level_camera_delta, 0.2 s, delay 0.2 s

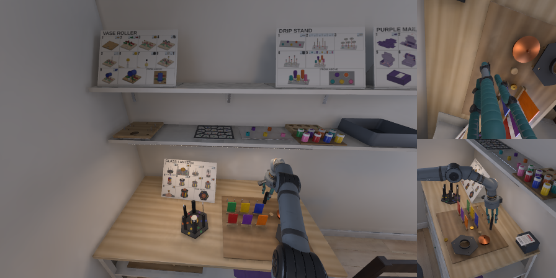R 418 808 690, 5 99 15, 84 4 -55, 42. Base. Camera 918, 0 47 88, 100 0 0

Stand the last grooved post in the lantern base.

R500525508501500499490
